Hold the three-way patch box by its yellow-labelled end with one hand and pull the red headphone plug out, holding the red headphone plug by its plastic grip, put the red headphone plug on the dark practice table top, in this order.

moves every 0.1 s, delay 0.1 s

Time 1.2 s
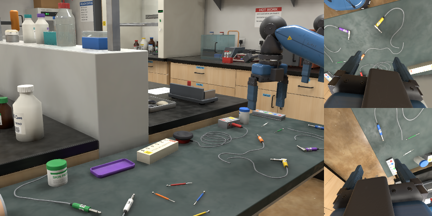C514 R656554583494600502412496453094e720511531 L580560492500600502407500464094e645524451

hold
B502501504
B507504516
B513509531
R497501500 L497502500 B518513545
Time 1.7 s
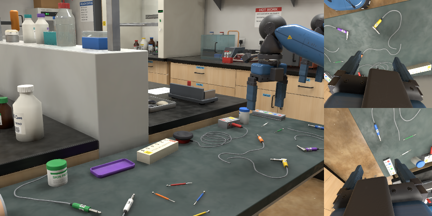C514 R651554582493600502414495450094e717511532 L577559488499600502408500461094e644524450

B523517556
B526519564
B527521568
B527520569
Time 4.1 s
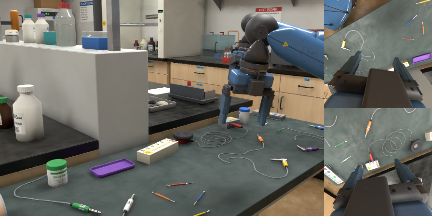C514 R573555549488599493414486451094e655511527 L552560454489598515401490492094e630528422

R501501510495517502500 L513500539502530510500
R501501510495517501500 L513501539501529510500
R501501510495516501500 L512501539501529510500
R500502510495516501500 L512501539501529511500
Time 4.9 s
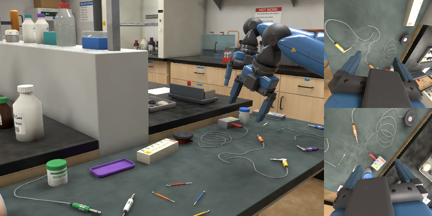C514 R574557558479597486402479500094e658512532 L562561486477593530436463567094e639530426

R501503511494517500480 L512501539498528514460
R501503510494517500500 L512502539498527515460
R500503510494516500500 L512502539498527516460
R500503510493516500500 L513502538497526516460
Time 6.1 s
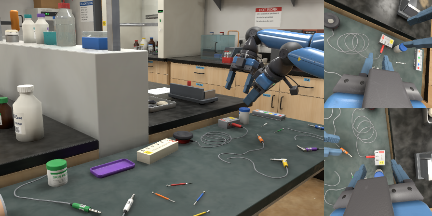C514 R574562572467591475432495574074e660510541 L579565541461575553569486571030e642527440

R501502505496508499500 L507501521496512512500
R500501502498504500500 L504501510498507506500
hold
hold
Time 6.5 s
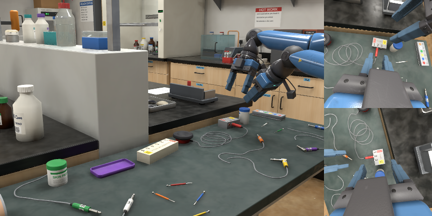C514 R575563574465590474441500580074e660509543 L582566549459572556581500559030e642526444

R500500499500500500500
R500500500
hold
R501502500 L501502501
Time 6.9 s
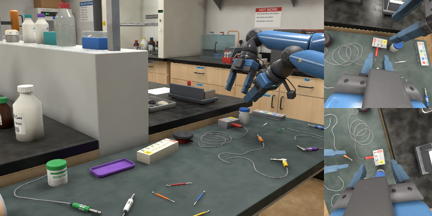C514 R574563574465590474441500580074e660509543 L582566548459572556580500559030e642526444

R501508500e500509500 L501508500e500509500
R500516500e499517500 L500516500e500518500
R500522500e499521500 L500522499e500522499
R499522500e500520500 L499522500e500521500
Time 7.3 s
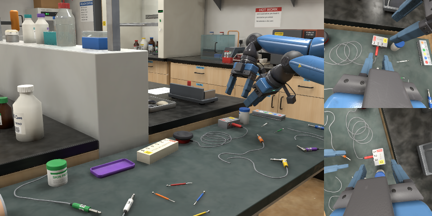C514 R575568574465590474441500580074e660513543 L582571548459572556580500559030e642530444

R500519500e500520500 L500520500e500520500
R500512500e500516500 L500512500e500516500
hold
hold
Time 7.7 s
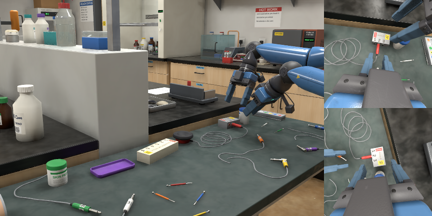C514 R574575574465590474441500580074e660521543 L582578549459572556580500559030e642538444

hold
hold
hold
R499514498 L497506504
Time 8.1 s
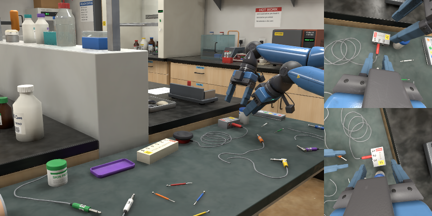C514 R575575574465590474441500580074e660521543 L582578548459572556580500559030e642538444

R497527496 L494512508
R497532496 L493513510
R498530498 L494513510
R499523499 L494513509
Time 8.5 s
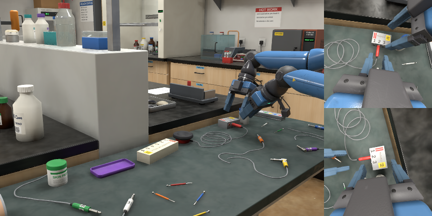C514 R574587573465590474440500580074e659520543 L579583552459572556580500559030e640537447

R500515499500500500460 L494513509
R501509500500500500460 L494513508
R500505500500501500460 L494512508
L495511507
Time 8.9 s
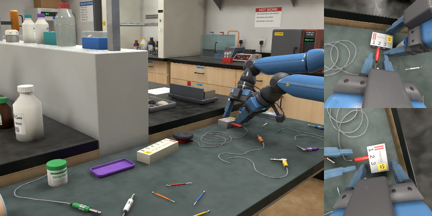C514 R573593573465590474441500580074e657518544 L577589556459572556580500559030e637534452

R500500500500500500460 L496509506
R501500500500500500460 L497506504
R501500500500500500490 L498504502
R500500500500500500490
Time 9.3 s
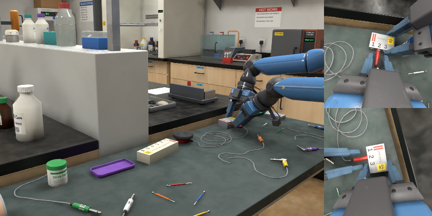C514 R573593573465590474441500581051e657518544 L575593558459572556580500559030e635531457

R500500500500500500490
hold
L500500500500500500470
hold
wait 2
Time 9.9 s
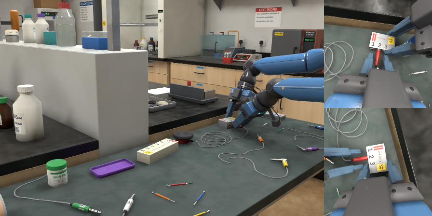C514 R573593573465590474441500581051e657518544 L575593558459572556580500559030e635531457

hold
hold
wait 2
L502500498
L504500495
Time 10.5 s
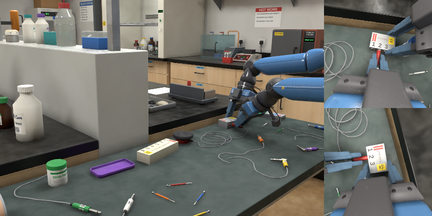C514 R573593573465590474441500581051e657518545 L575593558459572556580500559010e635531457

L507500492
L509500488
L511501485500501500500
L512502484
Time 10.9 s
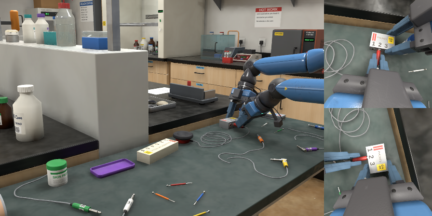C514 R574593572466590472440502580051e657518544 L576593557458571556580500560011e637533454

L512502484
L509502487
R500500500 L505500494
hold
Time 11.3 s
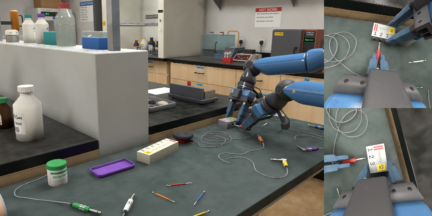C514 R573593573465590474441501581051e657518545 L581593550459572556581500559010e640537447

hold
hold
L500504495
L501507491
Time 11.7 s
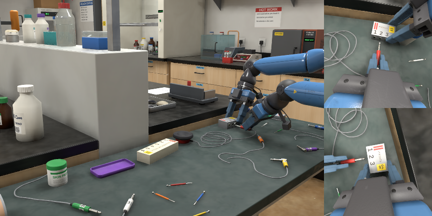C514 R573593573465590474441500581051e657518544 L581593550459572556581500559010e641537447

L501507493
L500505497
L500503499
hold
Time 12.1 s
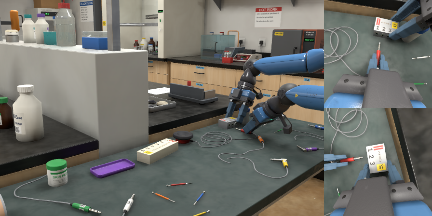C514 R573593573465590474441500581051e657518544 L581596547459571557581500559010e641538445

hold
R500500500501500500523 L500501500499500500519
hold
hold
hold
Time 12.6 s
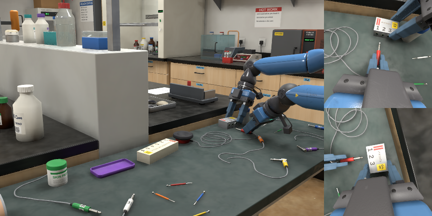C514 R573593573465590475441500581051e658519544 L581596547459572556581500559010e641538445

hold
hold
R500496501 L501497501
R501489501 L501490500
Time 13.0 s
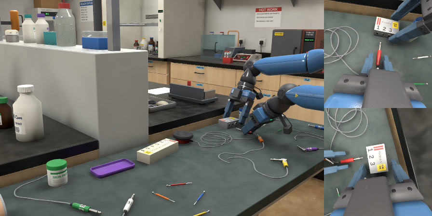C514 R573593572465590475441500581074e658519544 L581596547459572556581500559029e641538445

R503480502 L502479497
R506470504 L504470494
R510464507 L508465490
R515464510 L511464485
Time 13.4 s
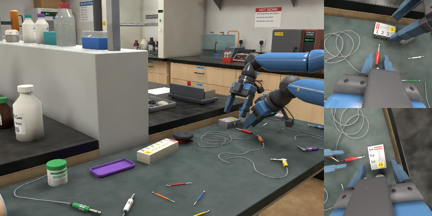C514 R574587573465590475441500581074e660521543 L582590547459572556581500559029e643539442

R517469511 L512468484
R515475511 L511475485
R511485508 L508485490
R505494504 L503494496
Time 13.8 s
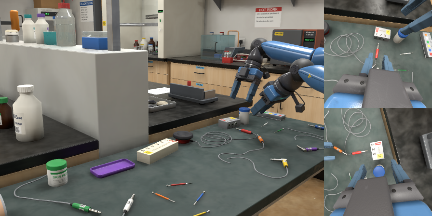C514 R581571578465590475441499581074e665524544 L587574539459572556581500559029e647542435

hold
L499500500
hold
hold
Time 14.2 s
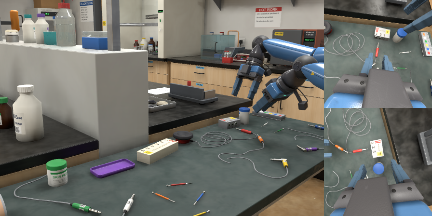C514 R582570579465590475441500581074e665524544 L588572538459572556581500559029e647542434

hold
hold
hold
hold
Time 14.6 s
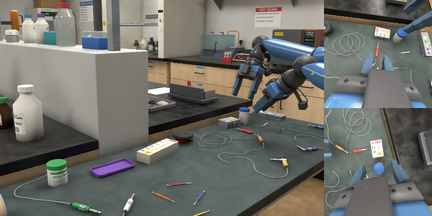C514 R582570579465590475441500581074e665524544 L588572538459572556581500559029e647542434

hold
hold
hold
hold
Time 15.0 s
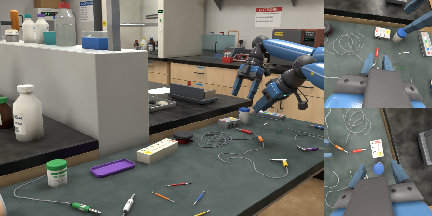C514 R582570579465590475441500581074e665524544 L588572538459572556581500559029e647542434

hold
hold
hold
hold
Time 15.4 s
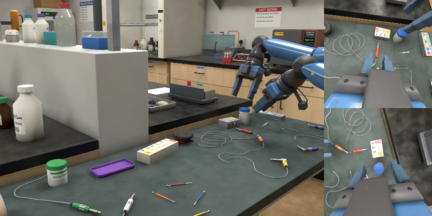C514 R582570579465590475441500581074e665524544 L588572538459572556581500559029e647542434

done
